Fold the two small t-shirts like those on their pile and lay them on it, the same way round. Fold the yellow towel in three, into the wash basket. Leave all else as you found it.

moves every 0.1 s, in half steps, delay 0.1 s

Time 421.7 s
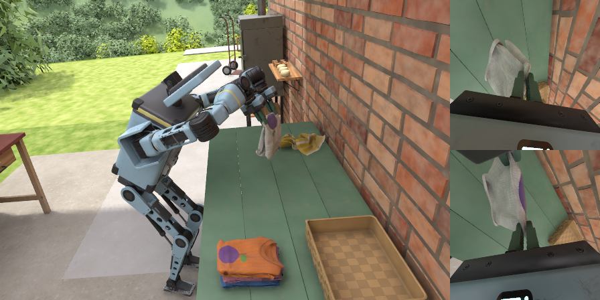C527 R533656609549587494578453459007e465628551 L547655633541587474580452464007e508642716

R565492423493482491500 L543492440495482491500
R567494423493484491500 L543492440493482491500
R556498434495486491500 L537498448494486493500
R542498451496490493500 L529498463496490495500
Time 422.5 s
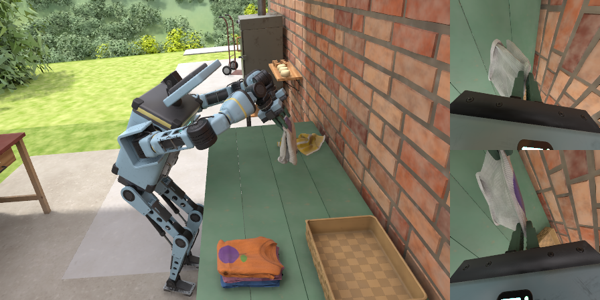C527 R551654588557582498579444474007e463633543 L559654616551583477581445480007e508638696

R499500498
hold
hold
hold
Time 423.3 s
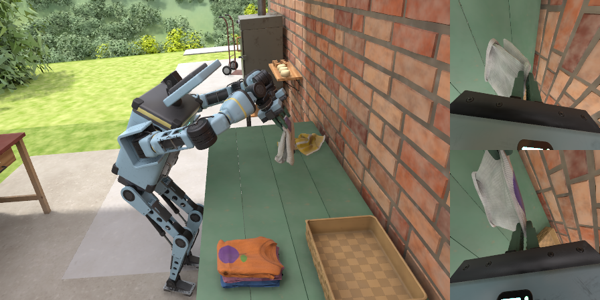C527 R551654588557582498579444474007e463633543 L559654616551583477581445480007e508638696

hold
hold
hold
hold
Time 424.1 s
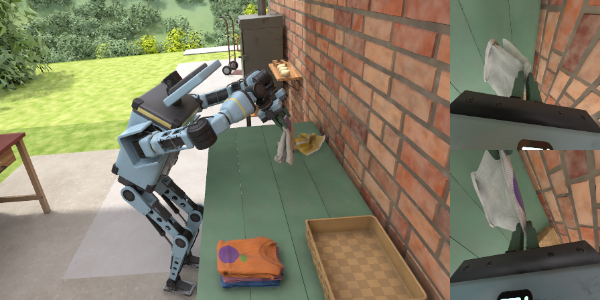C527 R551654588557582498579444474007e463633543 L559654616551583477581445480007e508638696

hold
hold
hold
hold
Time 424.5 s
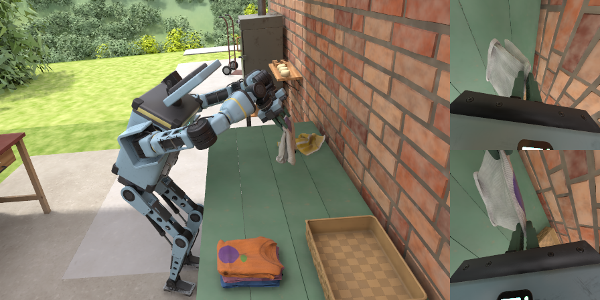C527 R551654588557582498579444474007e463633543 L559654616551583477581445480007e508638696

hold
hold
hold
hold
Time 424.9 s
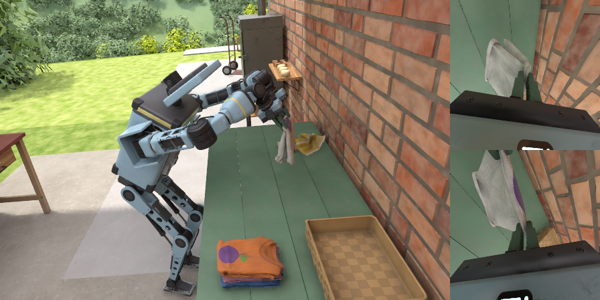C527 R551654588557582498579444474007e463633543 L559654616551583477581445480007e508638696

hold
hold
B500499500
B500498500
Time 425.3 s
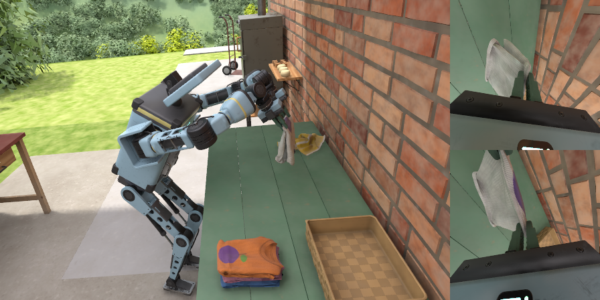C527 R551654588557582498579444474007e463633543 L559654616551583477581445480007e508638696

R499500498 B500496501
B500494502
B499492502
B499490502
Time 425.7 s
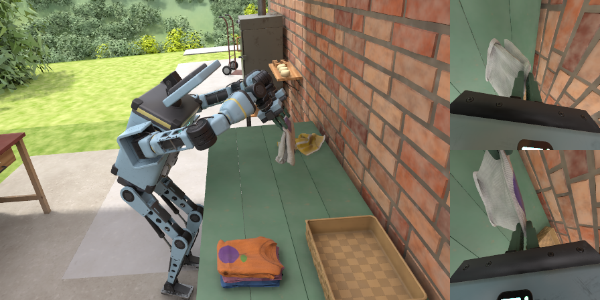C527 R551654587557582498579444474007e462633542 L558654615551583477581445481007e507638695

B499488502
B498486503
B498484503
B498482504
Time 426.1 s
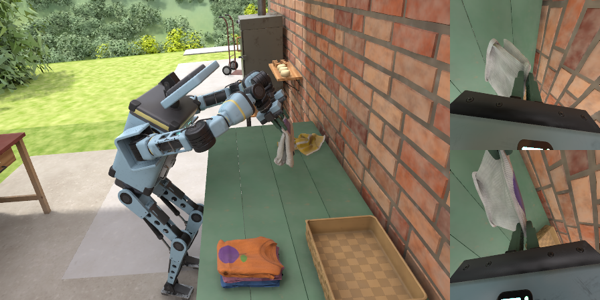C527 R549654583557582498579444475007e461633537 L557654611551583477581445481007e505638691

B498481504
B498479504
B498478505
B498476505
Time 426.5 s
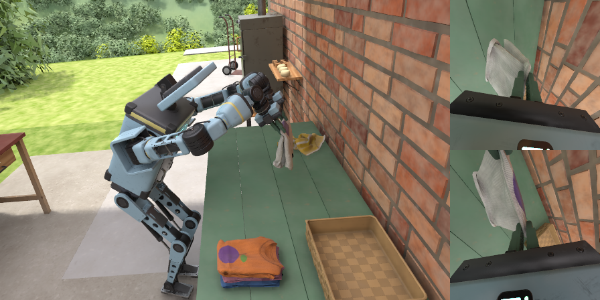C527 R547654576557582499580444476007e459633530 L554654605552583478581445482007e501638685

B497474505
B497472506
B497471507
B497470506
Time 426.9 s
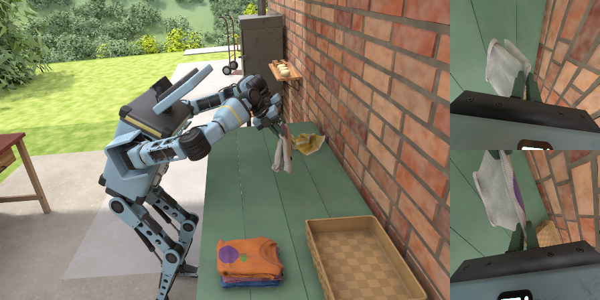C527 R543654568557582500580444477007e457633521 L550654597552583479582445484007e497638676

B497469506
B497468507
B497466508
B497465507
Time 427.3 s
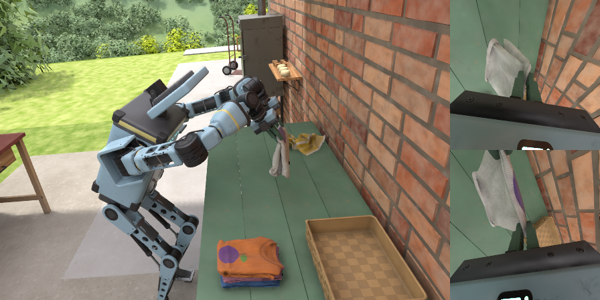C527 R540654558557582501580444479007e455633510 L547654587552583480582445485007e491638665

B496464507
B496463508
B496462508
B496462508
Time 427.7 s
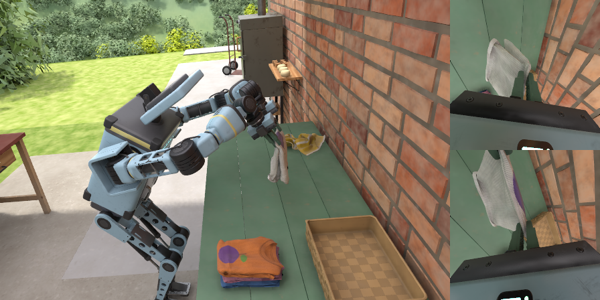C527 R537654548557582502581444480007e453633497 L543654577553583481582445487007e485638653

B496461508
B497460509
B497460509
B496460508
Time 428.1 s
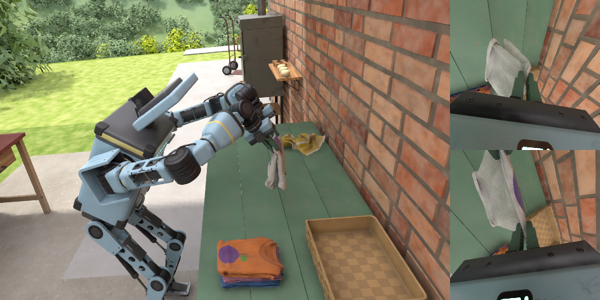C527 R533654535557582504581444483007e450633482 L538654563553583483583445489007e479638639

B496459508
B496459509
B496459509
B496459508
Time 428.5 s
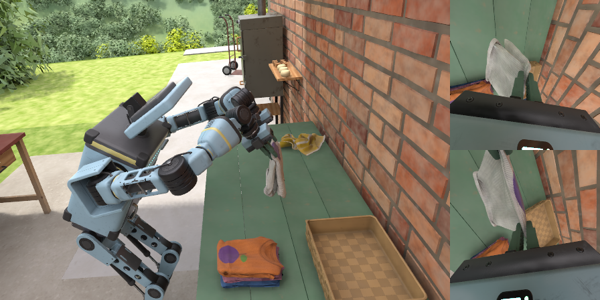C527 R530654522557582505582444485007e448633467 L534654551554583484583445491007e473638625

B496459508
B496459509
B496460509
B496460508
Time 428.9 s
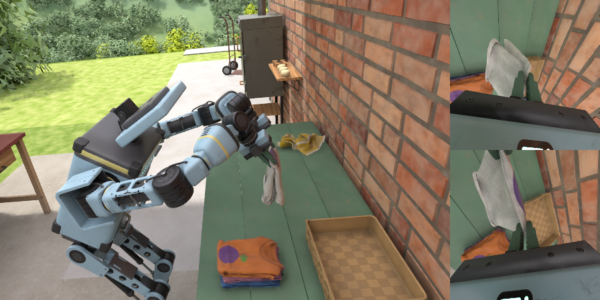C527 R526654508557582507582444487007e447633452 L530654537554583485583445494007e467638610

B496461508
B496461508
B496462508
B496462508
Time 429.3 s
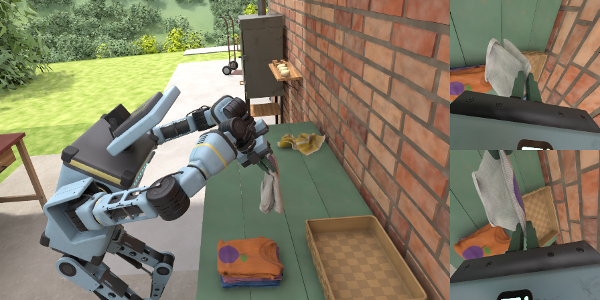C527 R524654496557582508582444489007e445633437 L526654525554583487583445496007e462638596

B497463508
B497464508
B497466507
B496467507
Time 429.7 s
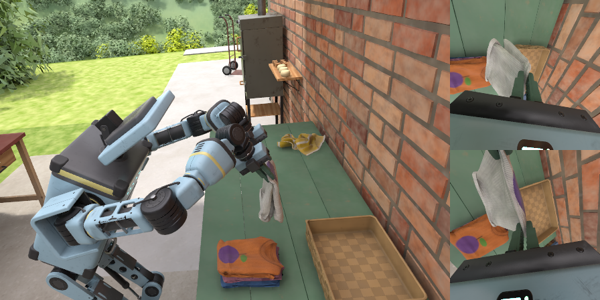C527 R522654484556582510583444491007e445633423 L524654513555583488583445498007e457638583

B496468507
B497468507
B497470506
B497471506
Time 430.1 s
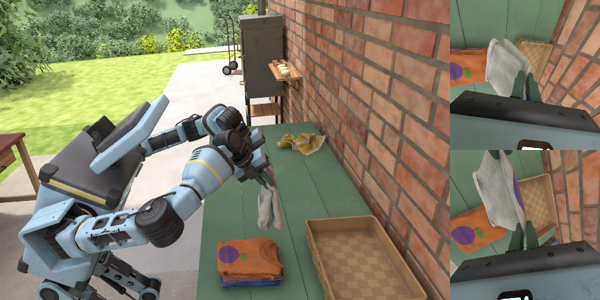C527 R520654474556582511583444493007e444633411 L521654503555583489583445499007e453638571

B497473506
B498474506
B498476505
B498478504
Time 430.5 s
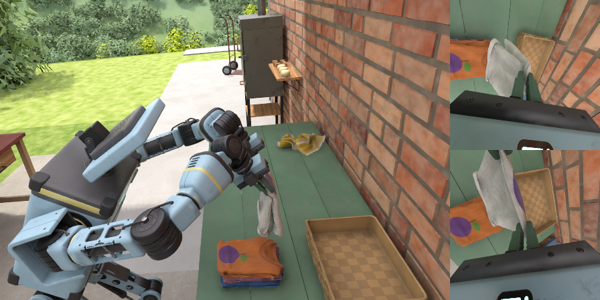C527 R519654466556582512583444494007e444633401 L520654495555583490583445501007e450638561

B498479504
B498481504
B498483504
B498485503
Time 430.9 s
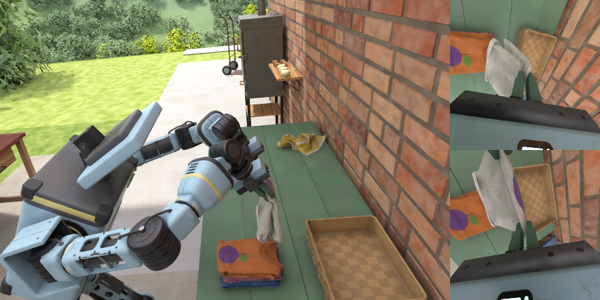C527 R518654459556582512583444495007e444633393 L518654488555583491583445502007e448638553

B498486503
B499488503
B499490502
B499492501
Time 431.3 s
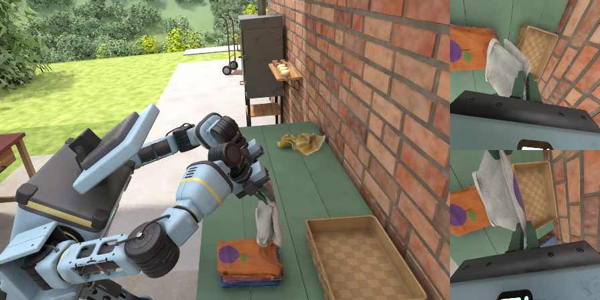C527 R517654454556582513583444496007e444633388 L517654483555583491583445503007e447638548

B500494501
B500496501
hold
hold
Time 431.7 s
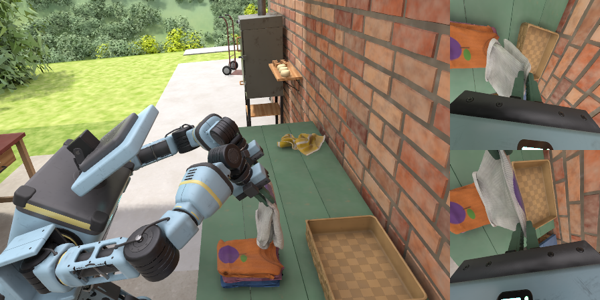C527 R517654452556582513583444496007e444633385 L517654481555583492583445503007e446638545

hold
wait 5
R500500500 L500500500
R502502500 L502502500
R508508502500500498500 L508508502500500498500
